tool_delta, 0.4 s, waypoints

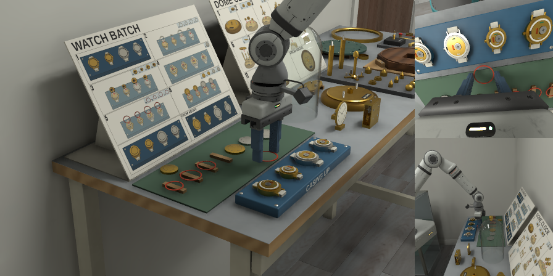R 117 526 1092, 0 100 0, -66 0 -75, 48. Camera 565, 0 41 91, 100 1 0

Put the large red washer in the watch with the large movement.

R538476463500500500497
